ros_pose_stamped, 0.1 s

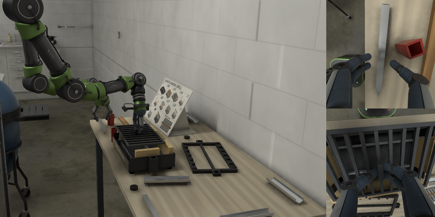R 568 -80 147, 0 11 -99, -1 99 11, 5, tips 0 -12 144, 12 11 146, -12 10 146. L 469 435 63, 0 18 -98, 100 -3 -1, 42, tips 0 30 146, 12 -29 147, -12 -29 147. Base. Camera 134 -1739 728, 31 91 -26, 95 -31 2
right_pose: {position: {x: 0.5681, y: -0.0802, z: 0.1470}, orientation: {x: 0.004, y: -0.999, z: -0.054, w: 0.001}}
right_gripper: {position: 0.0054}
right_thumb: {thumb_x: 0.0000, thumb_y: -0.0120, thumb_z: 0.1440}
right_index: {index_x: 0.0115, index_y: 0.0105, index_z: 0.1459}
right_middle: {middle_x: -0.0115, middle_y: 0.0105, middle_z: 0.1458}
left_pose: {position: {x: 0.4695, y: 0.4354, z: 0.0626}, orientation: {x: -0.715, y: -0.694, z: -0.062, w: 0.065}}
left_gripper: {position: 0.0416}
left_thumb: {thumb_x: 0.0000, thumb_y: 0.0297, thumb_z: 0.1455}
left_index: {index_x: 0.0115, index_y: -0.0289, index_z: 0.1467}
left_middle: {middle_x: -0.0115, middle_y: -0.0291, middle_z: 0.1465}
base: {forward: 0.0000, left: 0.0000, turn_left: 0.000}

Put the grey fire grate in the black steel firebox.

right_pose: {position: {x: 0.5678, y: -0.0802, z: 0.1506}, orientation: {x: 0.004, y: -0.999, z: -0.054, w: 0.001}}
right_gripper: {position: 0.0000}
right_thumb: {thumb_x: 0.0000, thumb_y: 0.0162, thumb_z: 0.1279}
right_index: {index_x: 0.0115, index_y: -0.0165, index_z: 0.1299}
right_middle: {middle_x: -0.0115, middle_y: -0.0152, middle_z: 0.1319}
left_pose: {position: {x: 0.4705, y: 0.4350, z: 0.0599}, orientation: {x: -0.712, y: -0.697, z: -0.064, w: 0.062}}
left_gripper: {position: 0.0413}
left_thumb: {thumb_x: 0.0000, thumb_y: 0.0298, thumb_z: 0.1455}
left_index: {index_x: 0.0115, index_y: -0.0285, index_z: 0.1467}
left_middle: {middle_x: -0.0115, middle_y: -0.0294, middle_z: 0.1464}
base: {forward: 0.0001, left: -0.0002, turn_left: 0.000}
